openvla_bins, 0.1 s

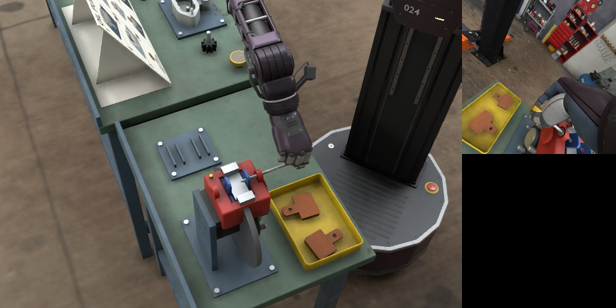R 124 12 1131, 0 58 81, 40 74 -53, 4, tips 13 28 105, 14 50 105, 5 38 53, -8 35 48, -18 35 43. Base. Camera 1952, 0 -59 -81

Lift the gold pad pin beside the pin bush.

128 128 128 128 128 128 8 128 125 129 128 131 129 128 128 128 128 128 128 128 128 128 128 128 128
